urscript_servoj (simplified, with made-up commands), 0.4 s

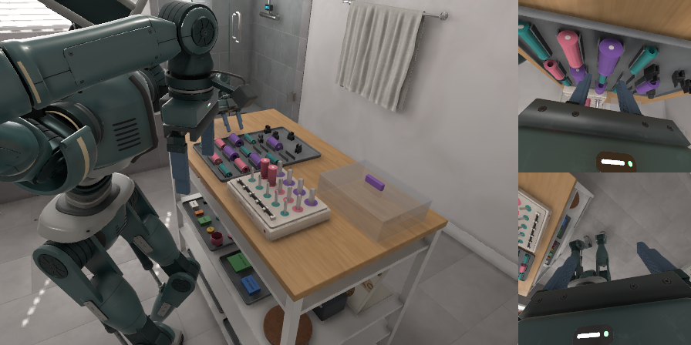R joints 147 52 -115 112 -51 98 -125, 349 -227 379, 0 0 -100, 0 -100 0, 110. L joints 125 129 -119 87 109 -87 88, 221 571 77, 40 -49 -77, 80 60 4, 46. Torso joints 408. Base. Camera 518 -667 662, -12 84 -53, 98 18 5
right: servoj([2.5665, 0.9055, -2.0075, 1.9580, -0.8945, 1.7159, -2.1735])
right: rq_move(0)
left: servoj([2.1749, 2.2508, -2.0700, 1.5215, 1.8952, -1.5175, 1.5380])
left: rq_move(148)
set_torso([0.408])
set_base([0.000, 0.000, 0.0000])

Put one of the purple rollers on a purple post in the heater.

left: servoj([2.2102, 2.2441, -2.1054, 1.4017, 1.9647, -1.5476, 1.5010])
set_base([0.000, 0.000, 0.0003])
